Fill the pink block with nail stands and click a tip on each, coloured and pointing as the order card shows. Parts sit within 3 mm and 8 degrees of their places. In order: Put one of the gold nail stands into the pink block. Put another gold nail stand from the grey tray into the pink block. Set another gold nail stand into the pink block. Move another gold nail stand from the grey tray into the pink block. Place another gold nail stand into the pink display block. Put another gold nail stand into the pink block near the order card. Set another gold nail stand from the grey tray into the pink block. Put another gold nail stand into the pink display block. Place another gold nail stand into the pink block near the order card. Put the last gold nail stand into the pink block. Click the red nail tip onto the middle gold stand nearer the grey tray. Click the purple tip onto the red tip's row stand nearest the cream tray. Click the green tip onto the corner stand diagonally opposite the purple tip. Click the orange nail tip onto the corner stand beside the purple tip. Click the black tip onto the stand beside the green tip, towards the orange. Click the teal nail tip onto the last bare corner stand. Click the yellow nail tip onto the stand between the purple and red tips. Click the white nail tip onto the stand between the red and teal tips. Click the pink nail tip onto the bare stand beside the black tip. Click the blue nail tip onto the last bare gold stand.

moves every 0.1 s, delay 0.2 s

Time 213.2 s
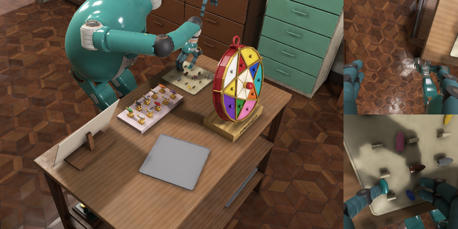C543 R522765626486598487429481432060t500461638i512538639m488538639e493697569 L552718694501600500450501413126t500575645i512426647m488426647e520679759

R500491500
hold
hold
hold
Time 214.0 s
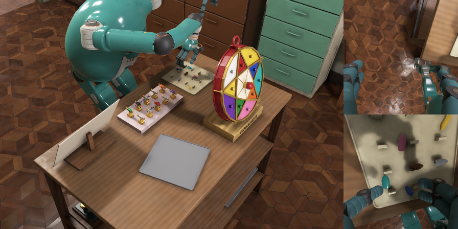C543 R523761626488598485438481424047t500467634i512531633m488531633e493695570 L552718694501600500450501413126t500575645i512426647m488426647e520679759

R501501501502464499500t500503498
R501501501502462499500t500502500i500495500m500494500
R501502501503462499500t500503500i500495500m500495500
R501502501503462500500t500505501i500499500m500499500
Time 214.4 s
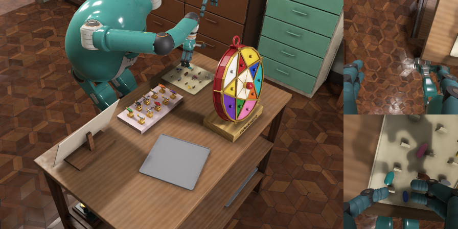C543 R524762627498599485485484402031t500473629i512522631m488522631e493696569 L552718694501600500450500413126t500575645i512426647m488426647e520679759

R501501501502461500500t500509498i500496498m500497498e498497495
R502501502502461500500t500503500i500498500m500499500
R502501501502461501500t500503498i500495498m500495498
R501502501502462502500t500510494i500489495m500489495
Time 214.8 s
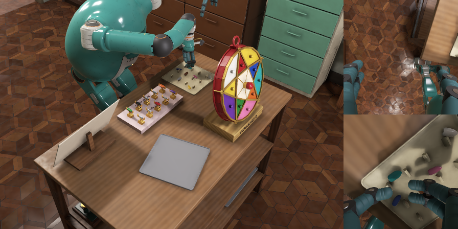C543 R525763628505599489542488410021t500480629i512518630m488519630e492696566 L552718695501600500450500413126t500575645i512426647m488426647e520679759

R501501501502462502500t500501500i500498500m500498500
R501501501501461502500t500498502i500504502m500504502
R501501501501461502500m500506503
R502501501501461502500
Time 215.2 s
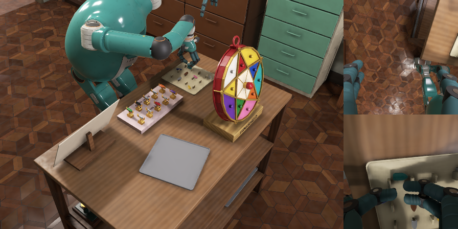C543 R525763629507600496589492454016t500482628i512515630m488516630e491697563 L552718694501600500450500413126t500575645i512426647m488426647e520679759

R502501501501461502500t500499501
R502502501500462502500
R502502501500462502500
R502502502500462502500
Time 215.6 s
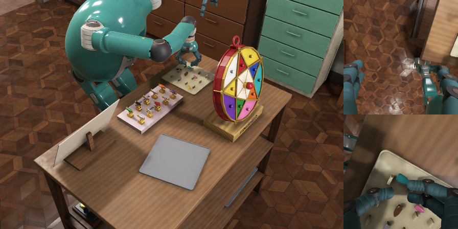C543 R526764629505600500600495503020t500481630i512518630m488518630e490699562 L552718694501600500450501413126t500575645i512426647m488426647e520679759

R502501502499463502500
R502501502499466502500
R502502503499474501500
R502503503499483501500
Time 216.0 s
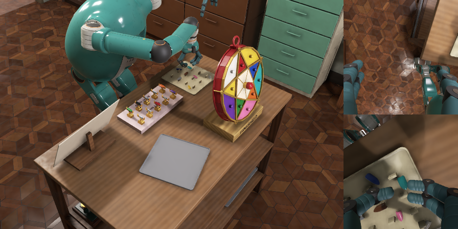C543 R527765630500600501581499559020t500481630i512518630m488518630e491701563 L552718695501600500450501413126t500575645i512426647m488426647e520679759

R502501501499491500500
R501500500500497500500
R500500500
hold
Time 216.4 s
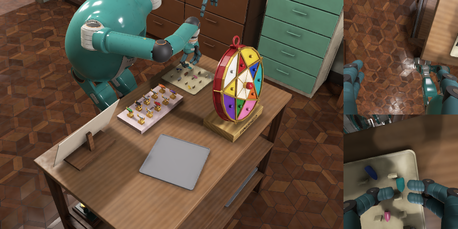C543 R527765630500600500573500568020t500481630i512518630m488518630e491701565 L552718695501600500450501413126t500575645i512426647m488426647e520679759

R500501500
R500505500
R499510501500499500500
R499510501
R500508500
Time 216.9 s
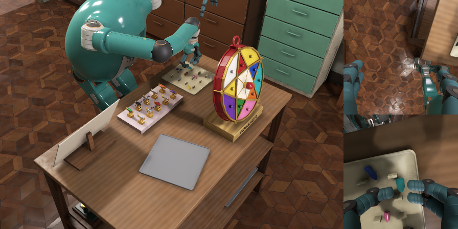C543 R527767631500600500573500568020t500481630i512518630m488518630e491702565 L552718694501600500450501413126t500575645i512426647m488426647e520679759

R500505499
R500503500
hold
hold
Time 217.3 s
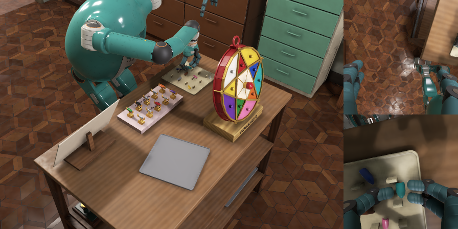C543 R527770631500600500573500569020t500481630i512518630m488518630e492704565 L552718694501600500450501413126t500575645i512426647m488426647e520679759

Rt500505500i500496500m500496500
Rt500506500i500495500m500495500
Rm500495500
Rt500504500i500495500m500495500
Rt500503500i500495500m500495500
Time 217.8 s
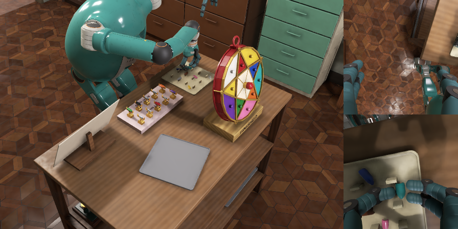C543 R527770631500600500573500569012t500485630i512514630m488514631e492704565 L552718694501600500450501413126t500575645i512426647m488426647e520679759

Rt500498500i500501500m500498500
R500501499t500501498i500499498m500499498
Rt500502497i500498498m500498498
R500501500
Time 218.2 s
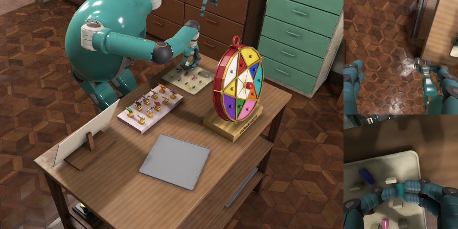C543 R527770631500600500573500569010t500485630i512513631m488512631e492704565 L552718695501600500450501413126t500575645i512426647m488426647e520679759

Rt500503499i500497499m500497499
R500501500
hold
R500502500m500498499
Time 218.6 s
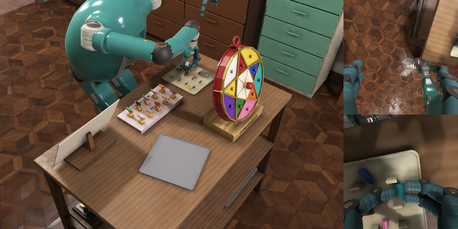C543 R527770631500600500573500569009t500486629i512513630m488511630e492704565 L552718694501600500450501413126t500575645i512426647m488426647e520679759

hold
R500501500
hold
hold
R500498500
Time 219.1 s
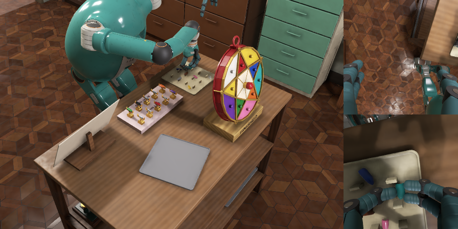C543 R527770631500600500573500569009t500486629i512513630m488511631e492704565 L552718694501600500450501413126t500575645i512426647m488426647e520679759

R500497500500501500500
R500496500500502500500
R500496500500504500500
R500496500500509500500
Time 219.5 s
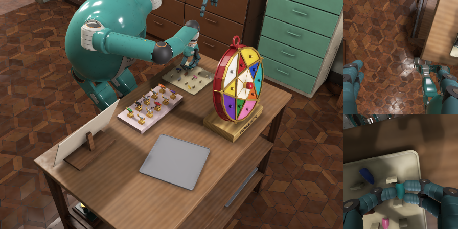C543 R527769631500600500573500568009t500486630i512513630m488511630e492703565 L552718695501600500450501413126t500575645i512426647m488426647e520679759

R500494499500514500500
R499492498500521500500
R498490496500528500500
R496488493500534500500
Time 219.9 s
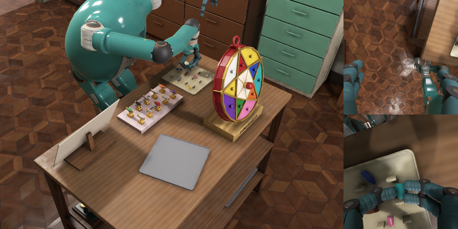C543 R527766630500600500586500550009t500486630i512513630m488511630e491702564 L552718694501600500450500413126t500575645i512426647m488426647e520679759

R495488490500538500500
R493489486500539500500
R491490484500539501500
R490490481500539501500
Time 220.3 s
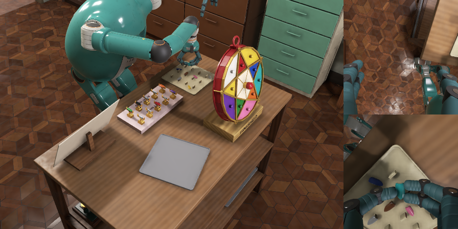C543 R525761626500600500600500498009t500486630i512513630m488511630e489699560 L552718695501600500450500413126t500575645i512426647m488426647e520679759

R490490479500538500500
R489490477500539500500e486488479
R487491475500539500500
R486491473500539501500
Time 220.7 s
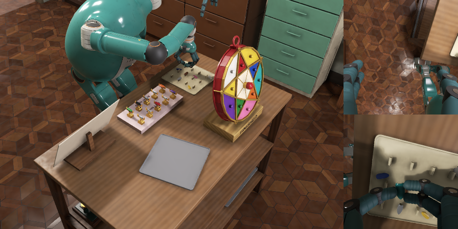C543 R521757618500600500586500449009t500486630i512513630m488511630e484695551 L552718694501600500450500413126t500575645i512426647m488426647e520679759

R485492472500539501500
R485492471500539500500
R484492470500539500500
R484492468500539501500e473490476
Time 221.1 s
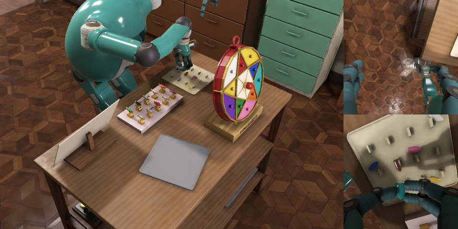C543 R514753606500600500543500410009t500486630i512513630m488511630e475692540 L552718694501600500450500413126t500575645i512426647m488426647e520679759

R484492467500539501500e471489477
R483492467500538500500e468490478
R483493467500538500500e467493479
R483493467500539501500e466492481
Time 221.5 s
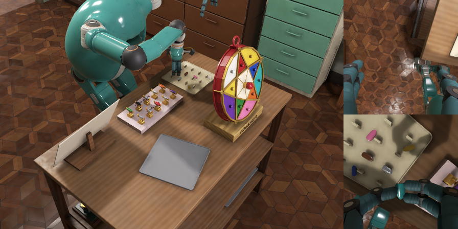C543 R507750592500600500485500401009t500486630i512513630m488511630e461687530 L552718695501600500450500413126t500575645i512426647m488426647e520679759

R483493466499539501500
R482494466499538500500
R482495466500539500500
R483495466500539500500
